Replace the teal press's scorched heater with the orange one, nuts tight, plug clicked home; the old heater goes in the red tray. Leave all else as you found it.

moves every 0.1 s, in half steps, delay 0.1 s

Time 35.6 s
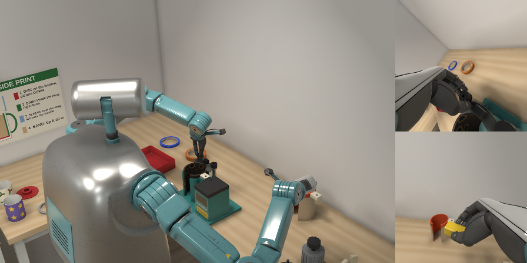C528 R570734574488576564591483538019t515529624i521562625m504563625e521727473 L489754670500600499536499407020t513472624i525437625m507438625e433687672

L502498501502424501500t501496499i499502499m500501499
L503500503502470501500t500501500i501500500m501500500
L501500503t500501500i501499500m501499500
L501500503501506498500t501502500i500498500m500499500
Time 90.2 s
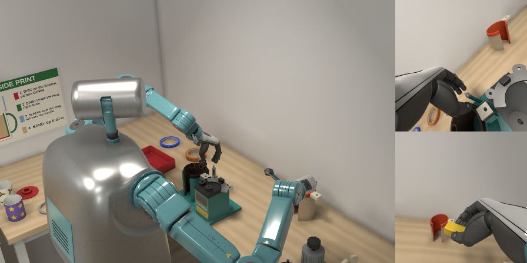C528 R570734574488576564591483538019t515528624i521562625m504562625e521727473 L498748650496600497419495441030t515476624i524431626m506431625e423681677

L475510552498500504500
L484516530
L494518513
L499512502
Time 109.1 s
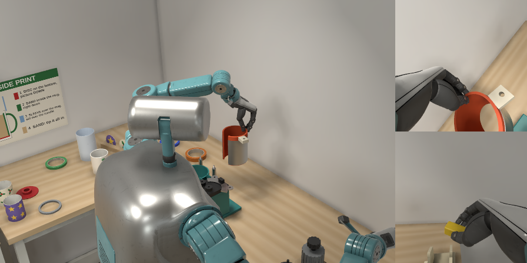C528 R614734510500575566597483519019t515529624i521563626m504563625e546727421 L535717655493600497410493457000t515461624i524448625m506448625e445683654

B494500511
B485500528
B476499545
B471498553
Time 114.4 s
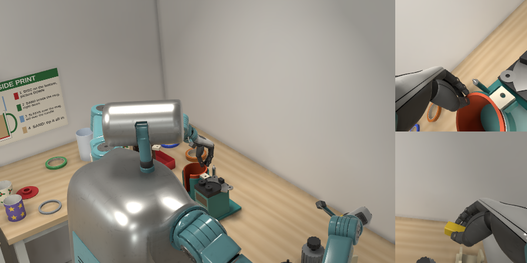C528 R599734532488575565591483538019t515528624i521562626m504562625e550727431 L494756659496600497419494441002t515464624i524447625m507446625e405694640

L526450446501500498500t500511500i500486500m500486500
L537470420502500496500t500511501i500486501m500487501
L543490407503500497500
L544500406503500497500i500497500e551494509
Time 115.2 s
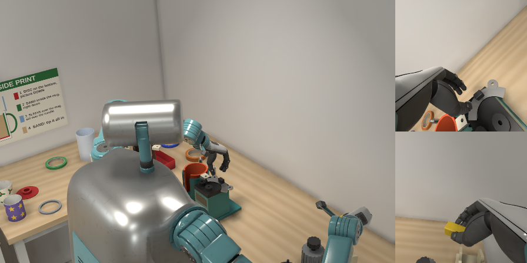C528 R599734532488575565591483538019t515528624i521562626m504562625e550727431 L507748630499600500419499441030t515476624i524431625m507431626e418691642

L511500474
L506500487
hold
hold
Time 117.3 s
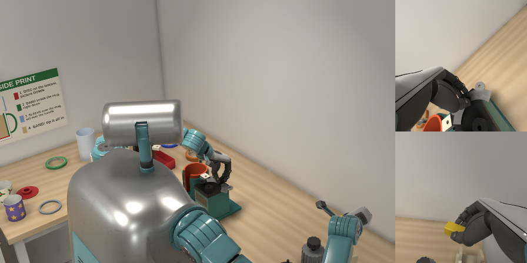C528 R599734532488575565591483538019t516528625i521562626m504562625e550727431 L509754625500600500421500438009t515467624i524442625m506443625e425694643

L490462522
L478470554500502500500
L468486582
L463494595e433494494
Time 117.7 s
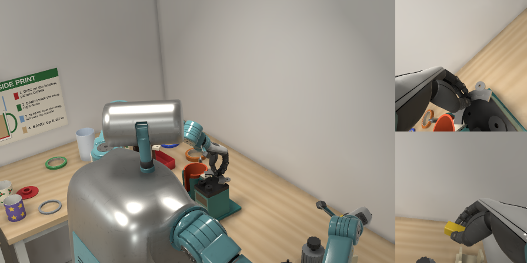C528 R599734532488575565591483538019t516528625i521562626m504562625e550727431 L507748633500600500421500439009t516467624i524443625m507443626e420692643

L463498593500502500500e442496492
L466500588e451500492
L468500578e464502493
L473500567501502498500e470500493
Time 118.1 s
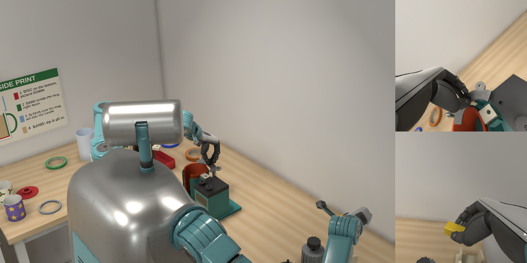C528 R599734532488575565591483538019t516528625i521562626m504562625e550727431 L499748652500600500420500440009t516467624i524443625m507443626e407692641

L481502548
L489506530
L494508513
hold
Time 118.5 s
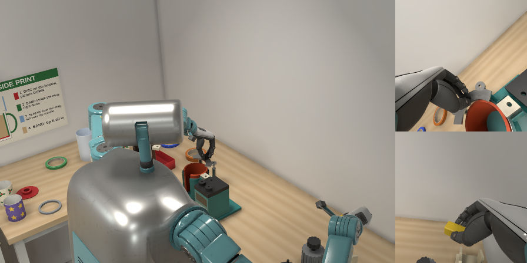C528 R599734532488575565591483538019t516528625i521562626m504562625e550727431 L496749661501600500420501440009t516467624i524443625m507443626e403692640

hold
L500500500
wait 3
L502510501499502502500
L504520502499506502500
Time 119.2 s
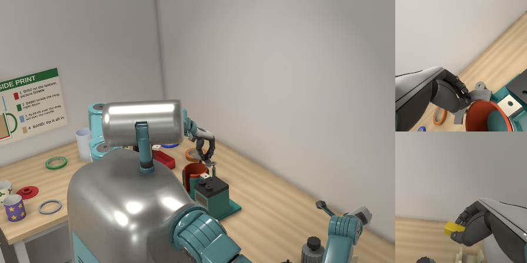C528 R599734532488575565591483538019t516528625i521562626m504562625e550727431 L495749661501600500420501440009t516467624i524443625m507443626e403692640

L502524501
L500522500
L500512500
Lt500484495m499508496
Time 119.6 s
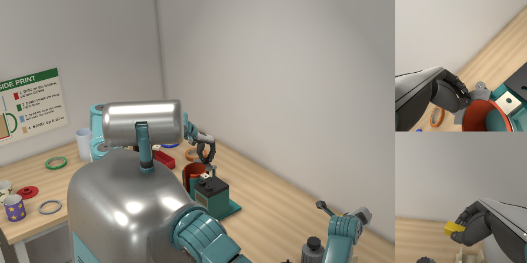C528 R599734532488575565591483538019t516528625i521562626m504562625e550727431 L496754661500600500418500443009t516467624i524443626m507443626e404694640

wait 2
Lt500492498i499503499m500504498
L500498500500502500500t501500500i500499500m501500500
L499482497t500501500m500499500
L500464491500498500500t500501500i500499500m500498500
L502464461500486500500t500502500i500498500m500498500
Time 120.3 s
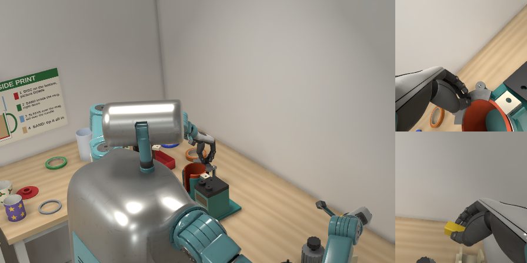C528 R599734532488575565591483538019t516528625i521562626m504562625e550727431 L496753661500600500418500443012t516469625i524441626m507442626e404693640

Rt500516495m500495498 L504478427500474500500t500504500i500495500m500495500
L504490406500468500500t500508500i500490500m500490500
L505498399500466500500t499512500i500486500m500486500
L506504398500464500500t499508500i500490500e556494512
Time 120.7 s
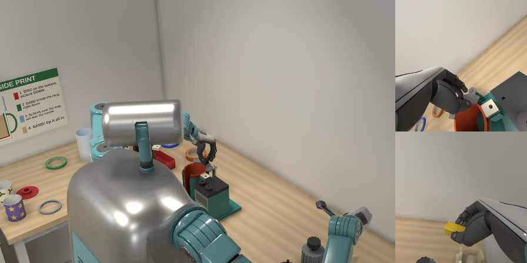C528 R599734532488575565591483538019t515529624i521562626m504563625e550727431 L496747648500600500427500431022t516473625i524436626m507436626e405692641

L505504399499464502500e578494510
L503502408499468502500e582494508
L503502418499472502500
L503502434500476500500
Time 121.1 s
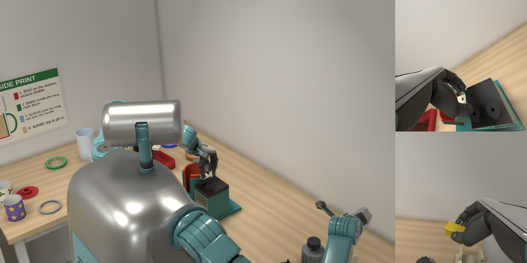C528 R599734532487575565591483538019t515529624i521562626m504563625e550727431 L497748628500600500446500416040t515480625i524426626m507426626e420692643

L502502446498480499500
L503502464497488501500
L501502478499492502500
hold
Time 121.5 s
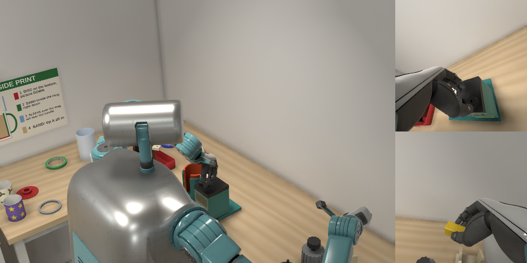C528 R599734532488575565591483538019t515529624i521562626m504563625e550727431 L498748616500600500459500409040t515481625i524426626m507425626e433692642

L500500496
hold
hold
hold
L502518501
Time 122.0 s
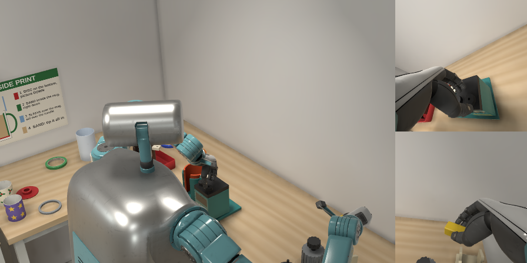C528 R599734532488575565591483538019t515529624i521562626m504563625e550727431 L497748615500600500460500408040t515481625i524426626m507425626e435692642

L502534501t500494500i500504500m499504500
L500536500t500492500i500506500m499506500
L499526502i500506500m500506500
L500514500t500494500i500506500m500506500
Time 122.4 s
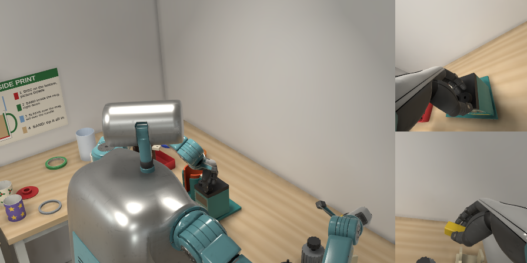C528 R599734532488575565591483538019t515529624i521562626m504563625e550727431 L498754615499600500460500408032t515476625i524429626m506429626e435695641

L500506500501502498500t500495500i500506500m500506500
Lt500495500i500506500m500506500
L499500502500500500500t500498499i499502499m500502499
Lt501491498i499503499m500503498
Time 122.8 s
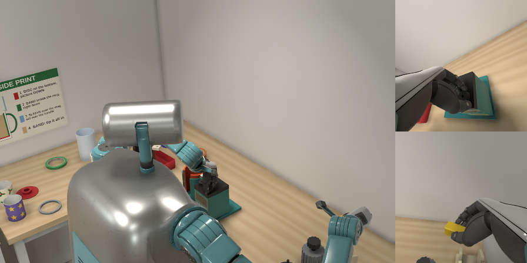C528 R599734532488575565591483538019t515529624i521562626m504563625e550727431 L498755615500600500459500409022t515472625i524436626m506435626e435696642

L500500500t501485495i499506498m500506497
Lt502482495i499508498m500508497
Lt501484495
hold
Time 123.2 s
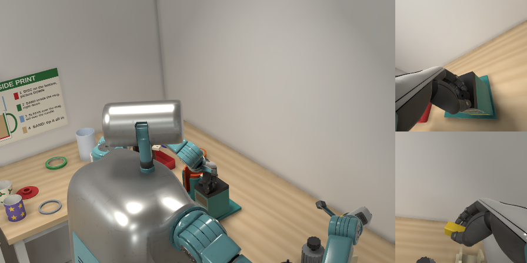C528 R599734532488575565591483538019t515529624i521562626m504563625e550727431 L498755615500600500460500408020t515470624i524436626m507435626e435696642

hold
L500478500m499508497
L500458509500498500500e493472501
L506458540500490500500e481470503
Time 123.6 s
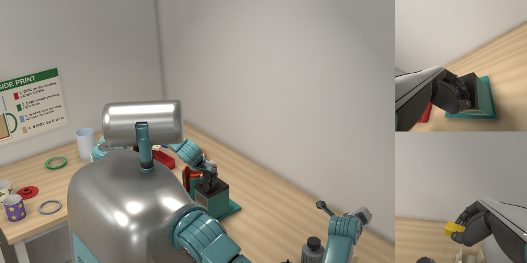C528 R599734532488575565591483538019t515529624i521562626m504563625e550727431 L498752615500600500460500408020t515470624i524436626m506435626e435696642

L511474575500482500500
L512488597500476500500
Rt502516496 L513496604500474500500
L515500600500474500500
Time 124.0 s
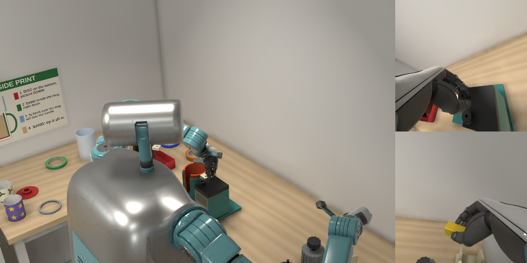C528 R599734532488575565591483538019t515529624i521562626m504563625e550727431 L500748631500600500473500404020t515470624i524436626m506435626e430692642

L514500593500478500500
L510502581501480498500
L509506563503484499500e504498500
L505514537e504500500
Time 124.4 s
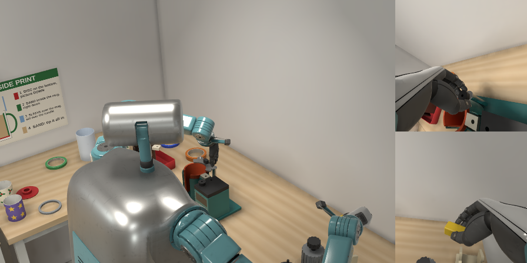C528 R599734532488575565591483538019t516529625i521562626m504563625e550727431 L502748649500600499488499401020t515470624i524436626m506435626e428692642

L502518514e504504500
L499514502500500500500
hold
hold
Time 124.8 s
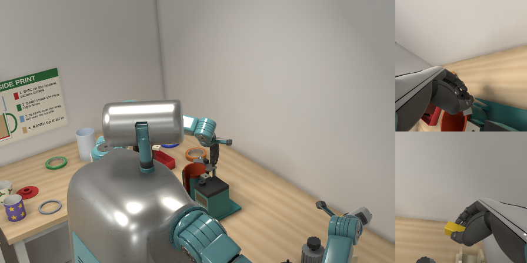C528 R599734532488575565591483538019t516529625i521562626m504563625e550727431 L503751652500600500490500400020t515470624i524436626m506435626e429693642

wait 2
L502506496
L502508495
L502510496
L501510498
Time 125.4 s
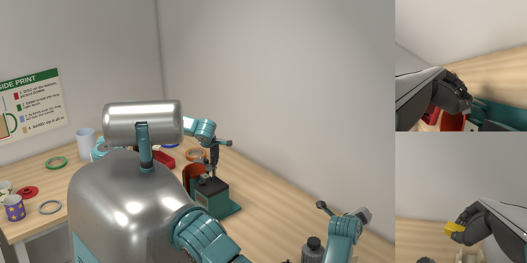C528 R599734532488575565591483538019t516529625i521562626m504563625e550727431 L503752652500600500490500400020t515470624i524436626m506435626e430693642

hold
hold
hold
hold
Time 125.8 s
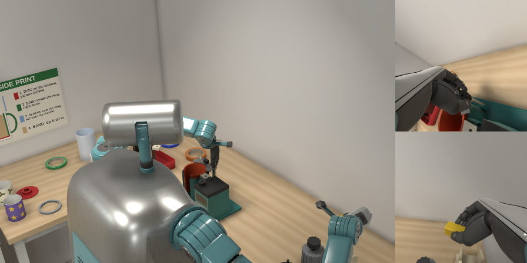C528 R599734532488575565591483538019t516529625i521562626m504563625e550727431 L503752652500600500490500400020t515470624i524436626m506435625e430694642

hold
L500502500
L501500498
hold
L499498497
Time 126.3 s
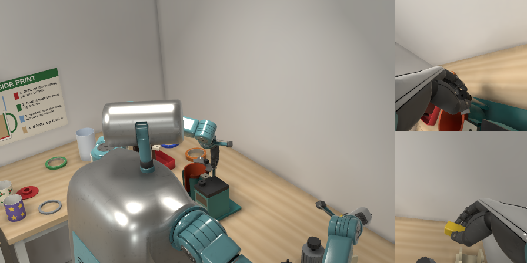C528 R599734532488575565591483538019t516529625i521562626m504563625e550727431 L503752652500600500490500400020t515470624i524436626m506435625e430693642

hold
L501502498i498509497
hold
L500504500
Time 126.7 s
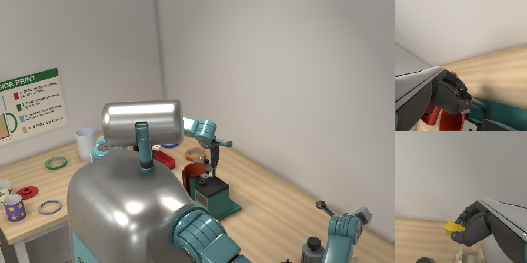C528 R599734532488575565591483538019t516529625i521562626m504563625e550727431 L503752652500600500490500400020t515470624i524436626m506435625e430693642

L500506500
hold
L498504499
L497502501
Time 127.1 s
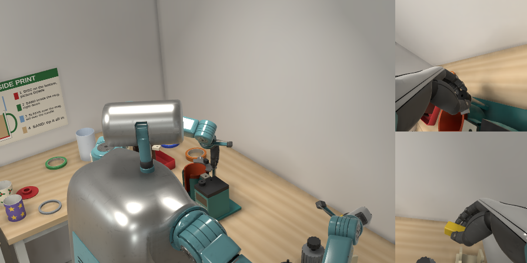C528 R599734532488575565591483538019t516529625i521562626m504563625e550727431 L503752652500600500490500400020t515470624i524436625m506435625e430694642

L497500503
L499498502
L503498503
L502500501
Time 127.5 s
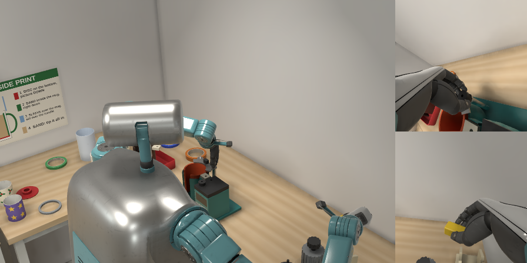C528 R599734532488575565591483538019t516529625i521562626m504563625e550727431 L503752652500600500490500400020t515470624i524436625m506435625e429694642

L500502500
L500504500
L500504500
L500504500
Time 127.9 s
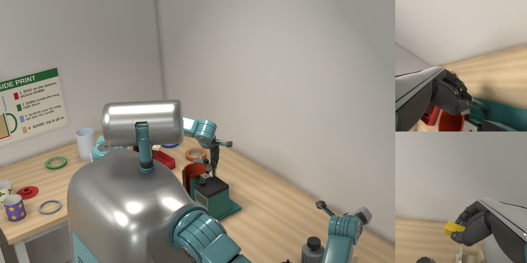C528 R599734532488575565591483538019t516529625i521562626m504563625e550727431 L503753652500600500490500400020t515470624i524436625m506435625e430694642

L500504500
L499504502
L500504500
L500504500
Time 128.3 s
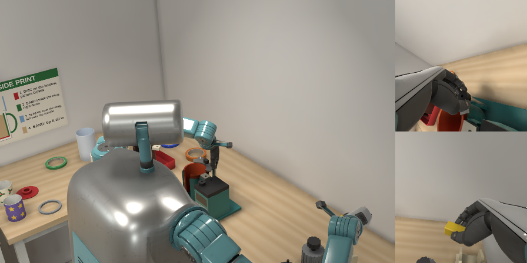C528 R599734532488575565591483538019t516529625i521562626m504563625e550727431 L503754652500600500490500400020t515470624i524436625m506435625e430694642

hold
L500506500498500499500
hold
hold
L500504500
hold
Lt500485496m500507498
L500500500
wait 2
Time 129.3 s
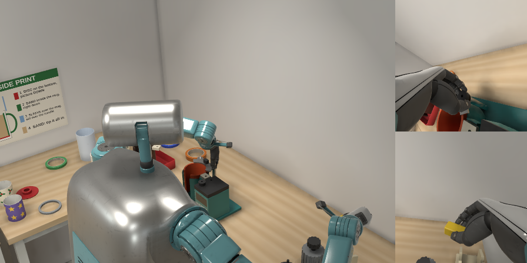C528 R599734532488575565591483538019t516529625i521562626m504563625e550727431 L503754652500600499490499400020t514471624i524436625m506435625e429694642

hold
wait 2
L500502500500508500500
L500502500500550500500
L500502500500596500500
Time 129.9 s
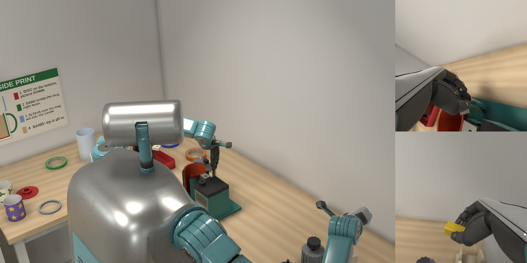C528 R599734532488575565591483538019t516529625i521562626m504563625e550727431 L503754652500600499485499401020t514471624i524437625m506435625e429694642

L498502499500618500500
L498502499500620500500e420490493
L497502501498606499500
L497502501498592499500t502484495i499507498
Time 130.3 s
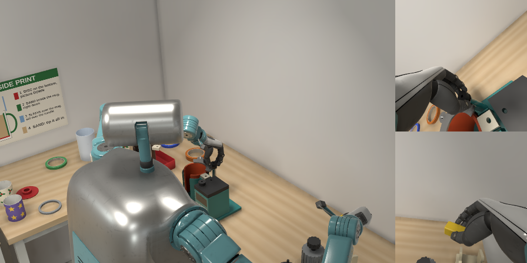C528 R599733532488575565591483538019t516529625i521562626m504563625e550727431 L503754652499600500418499443020t514471624i524437625m506435625e413694642

L499502502498584499500
L499502502501580498500
L499502502501580498500
L502502501500582500500
